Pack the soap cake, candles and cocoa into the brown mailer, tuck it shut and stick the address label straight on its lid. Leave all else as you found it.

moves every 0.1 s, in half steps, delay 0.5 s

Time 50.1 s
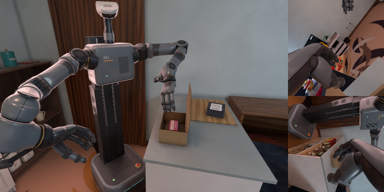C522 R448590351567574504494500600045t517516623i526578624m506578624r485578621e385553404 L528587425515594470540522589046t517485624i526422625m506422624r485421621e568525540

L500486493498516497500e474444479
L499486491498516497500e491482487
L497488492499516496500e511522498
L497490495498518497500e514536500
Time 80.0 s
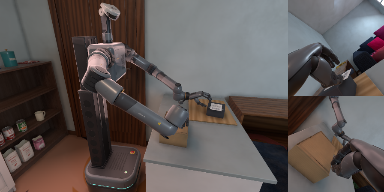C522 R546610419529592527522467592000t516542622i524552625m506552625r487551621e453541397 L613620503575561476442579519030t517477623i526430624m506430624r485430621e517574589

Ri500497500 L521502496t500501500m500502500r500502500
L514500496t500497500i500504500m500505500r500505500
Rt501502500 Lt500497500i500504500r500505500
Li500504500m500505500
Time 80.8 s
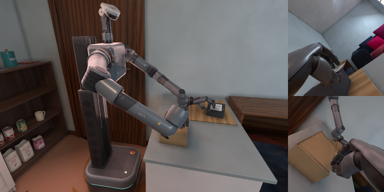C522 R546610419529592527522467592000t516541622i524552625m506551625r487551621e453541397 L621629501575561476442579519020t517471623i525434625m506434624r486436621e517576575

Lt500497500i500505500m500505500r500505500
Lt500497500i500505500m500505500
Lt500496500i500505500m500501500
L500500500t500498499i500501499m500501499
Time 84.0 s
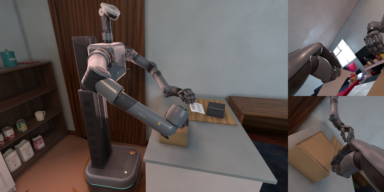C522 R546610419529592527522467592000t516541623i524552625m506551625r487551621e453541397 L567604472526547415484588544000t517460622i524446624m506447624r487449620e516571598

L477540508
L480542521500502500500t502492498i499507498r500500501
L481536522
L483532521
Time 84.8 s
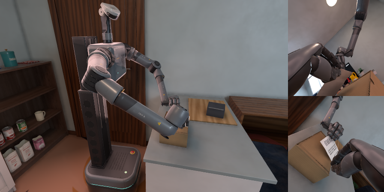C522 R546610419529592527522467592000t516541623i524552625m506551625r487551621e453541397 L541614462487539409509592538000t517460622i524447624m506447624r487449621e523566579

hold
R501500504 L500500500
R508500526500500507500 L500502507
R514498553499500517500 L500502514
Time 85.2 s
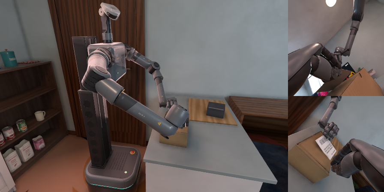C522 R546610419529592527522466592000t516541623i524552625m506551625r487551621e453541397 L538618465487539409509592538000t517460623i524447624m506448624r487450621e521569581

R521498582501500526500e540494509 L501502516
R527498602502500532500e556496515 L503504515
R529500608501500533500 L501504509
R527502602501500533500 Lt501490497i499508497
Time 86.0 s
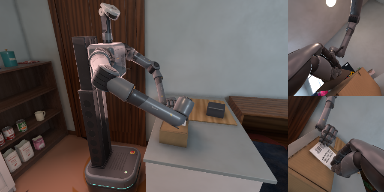C522 R551610438509596528528471591000t516541623i524552625m506551625r487551621e461541399 L539619468487539409509592538000t517460623i524447624m506448624r487450621e521569583

R500538500
R500534500
R500530500500500500500
R498524501
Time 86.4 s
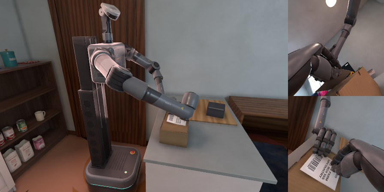C522 R554614454491596528533476591000t516541623i524552625m506551625r487551621e474543405 L539619469487539409509592538000t517460623i524447624m506448624r487450621e521569583

R500514500
hold
hold
Lt501492498i500506498m500501500r500501500
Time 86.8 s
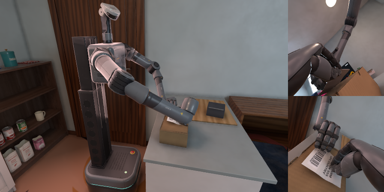C522 R554621454491596528533476591000t516541623i524552625m506551625r487551621e475548407 L539619468487539409509592538000t517460623i524447624m506448624r487450621e521569583

Lt500497499i500502499
Lt500501500i500499500m500499500r500499500
L500500500t500501500i500499500r500498500
Lt500502500i500498500m500497500r500497500
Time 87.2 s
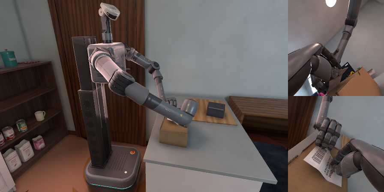C522 R554623455492595529533476591000t516541623i524552625m506550624r487551621e476549408 L539619468487539409509592538000t517460623i524447624m506448624r487450621e521569583

Lt500502500i500497500m500497500r500497500
Lt500506500i501493500m500492500r499493500
Lt500508500i501493500m500492500r499493500
Lt500509500r499492500
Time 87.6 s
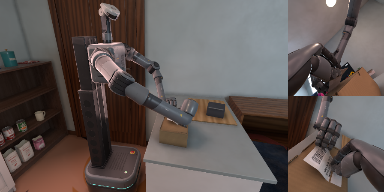C522 R554623455492596528533476591000t516541623i524552625m506550624r487551621e476549408 L538619468487539409509592538000t517461623i524446625m506448624r487450621e521569583

R499508498 Lt500507500r499494500
Lt500505500
hold
L499500498t500501500
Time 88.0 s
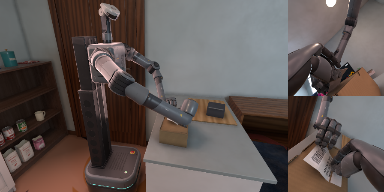C522 R554623455492596528533476591000t516541623i524552625m506550624r487551621e476549408 L538619468487539409509592538007t517465623i525441624m506442624r487445621e521569583

hold
L501502497t500499500
Lt500498500
L498502501
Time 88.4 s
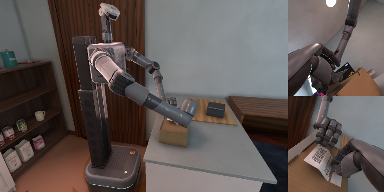C522 R555623455492596528533476591000t516541623i524552625m506551624r487551621e476549408 L538619468487539409509592538019t517473623i525438625m506438624r486438621e521569583

L484500513t500498500e501492516
L471500524t500503500i500495500m500495500r500495500e501490533
L466498535t501509500i501489500m500489500r499490500
L473494542t500514500i501485500m500486500r499486500
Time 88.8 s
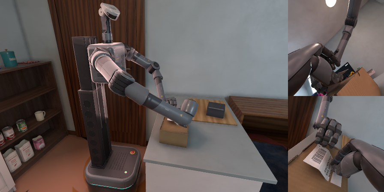C522 R555623455492596528533476591000t516541623i524552625m506550624r487551621e476549408 L538619468487539409509592538019t517473623i525438625m506438624r486437621e521569583

L490484553i501487500m500487500r499489500
R497508499498500501500 L509474564r499492500
R483508504493500497500 L527460566
R465508509488500496500 L539450563
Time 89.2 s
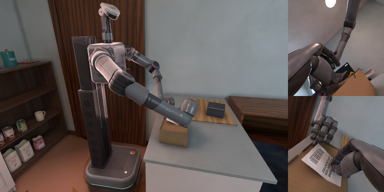C522 R554623455492596529533476591000t516541623i524552625m506551624r487551621e476549408 L534619472487539409509592538022t517473623i525435625m506435624r486435621e521568586

R451508513484500494500 L543448558e507446536
R446506517483498492500 L543450553
R445506518483498492500 L534460540
R449504517484498491500 L522476526
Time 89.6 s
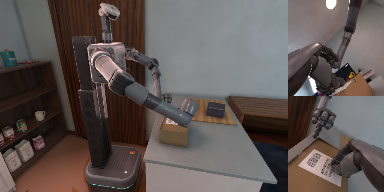C522 R554623455492596527533476591000t516541623i524552625m506551624r487551621e476549408 L533614484487539409509592538049t516486623i527421625m506421624r485421621e521564598

R463504513488498493500t502507498i500495498m500498499 L511488512
R483502507491498497500t503518493i499489495m500495497
R509502496494500499500t504524489i499485493m500493496
R534500489t504521491i499486494
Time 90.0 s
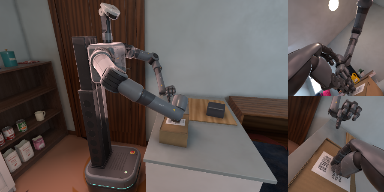C522 R545623458498599516531486594000t516541623i524552625m506550624r487551621e469543403 L542604496487539409509592538050t516486623i527420625m506420624r484420621e522553607

R546500486t503516494i499489495m500495498
R550500486t503512495i499490496m500496498
R549500484t503515494i499488495m500495498
R547500483t504518492i499487494m500494497
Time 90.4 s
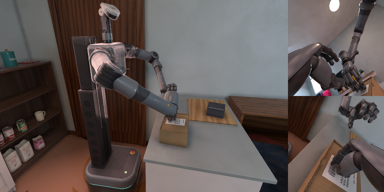C522 R539624459502600507530493595000t516543622i524551625m506550624r487551621e464539400 L544601498487539409509592538050t516486623i527420625m506420624r484420621e521550609

R543502486t504521490i499485493m500493497
R537502487t505524488i499483492m500492496
R522502493t505525487
hold
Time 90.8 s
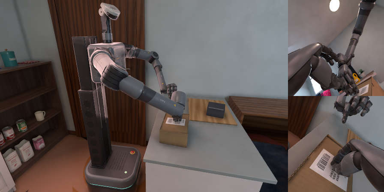C522 R549624456502600507530493595000t516544622i524552625m506550624r487551621e470541403 L544601498487539409509592538050t516486623i527420625m506420624r484420621e521551609

hold
hold
hold
hold
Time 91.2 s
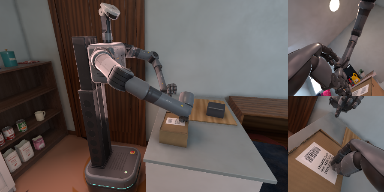C522 R557623454502600507530493595000t516545622i524551625m506550624r487551621e475543406 L544601498487539409509592538050t516486623i527420625m506420624r484420621e521551609

L503500501
Rt504518492i499486494m500494497
Rt502510496i499492497m500497499
Rt501502499i500496499m500499500
Rt500497500i500499500m500501501
R500500500t501503498i500496498m500499500
R499484498t502515493i499489495m500496498
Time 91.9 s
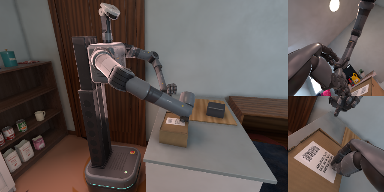C522 R558623454502600507530493595000t516545622i524552625m506550624r487551621e476543406 L544601498487539409509592538050t516486623i527420625m506420624r484420621e521551609

R497464495t503521491i499487494m500495497r500501500
R483448482t502510496i500496498m500502499r499506501
R467444465t501489501i501511500m500518502r499511501
R453444447t501477503i502519501m500520501r498522501
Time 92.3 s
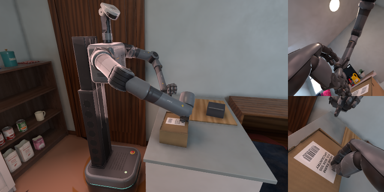C522 R558623454502600507530493595000t516542622i524552625m506550624r487551621e476543406 L544601498487539409509592538050t516486623i527420625m506420624r484420621e521551609

R442446435t501475503i502520500m500515500r498517500
R439448430t500482501i501515500m500511499
R442452435r500505499
R455462451
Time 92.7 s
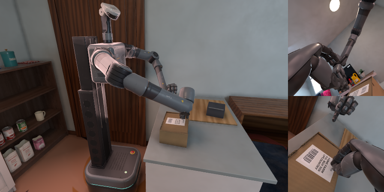C522 R555615451502600507530493595000t516545621i524553625m506552624r487554621e473539404 L544602499487539409509592538050t516486623i527420625m506420624r484420621e521551609

R469474468t500499500
R484488484
R496498493
hold
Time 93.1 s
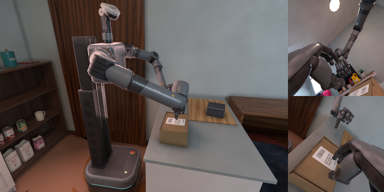C522 R543603437503600507530493595036t517520624i526574625m506572625r485573621e459530398 L544602498487539409509592538050t516486623i527420625m506420624r484420621e521551609

hold
hold
hold
hold
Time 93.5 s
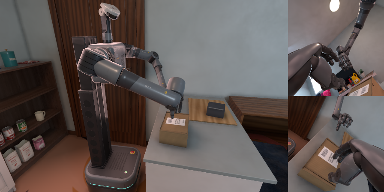C522 R537598431503600507530493595040t516519623i526575625m506575625r485575621e451525397 L544601498487539409509592538050t516486623i527420625m506420624r484420621e521551609

hold
hold
hold
hold
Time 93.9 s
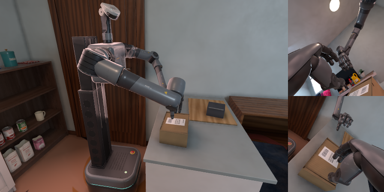C522 R537599431502600507530493595040t516519623i526575625m506575625r485575621e451525397 L544602498487539409509592538050t516486623i527420625m506420624r484420621e521551609

hold
hold
hold
hold
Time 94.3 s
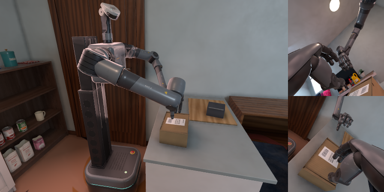C522 R537599431502600507530493595040t516519623i526575625m506575625r485575621e451525397 L544602498487539409509592538050t516486623i527420625m506420624r484420621e521551609

done
